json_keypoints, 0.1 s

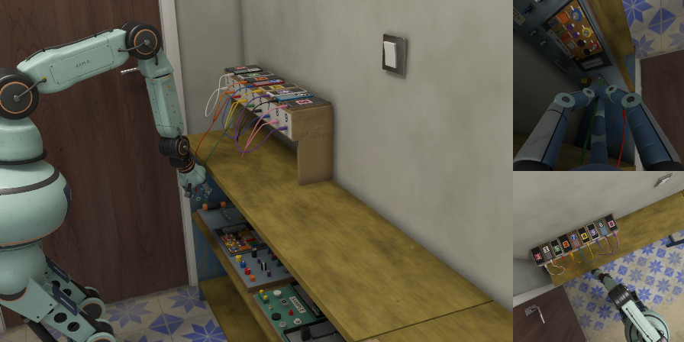R 513 148 651, 41 26 -87, -50 87 2, 0, tips 0 -7 148, 6 3 148, -8 5 149. Base. Camera -34 -1595 1460, 37 85 -37, 91 -41 -5
{"arm": {"points": [463.8, 116.9, 755.4, 518.0, 139.8, 650.3, 508.0, 157.1, 650.8], "thumb": [0.0, -7.2, 148.3], "index": [6.2, 3.1, 147.6], "middle": [-8.0, 5.0, 148.6]}, "base": [0.0, 0.0, 0.000]}

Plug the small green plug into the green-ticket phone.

{"arm": {"points": [462.7, 117.0, 758.6, 517.1, 139.6, 653.5, 506.8, 157.3, 654.0], "thumb": [0.0, 2.8, 143.8], "index": [-2.8, -1.8, 142.6], "middle": [3.5, -2.1, 142.1]}, "base": [0.1, 0.0, 0.000]}
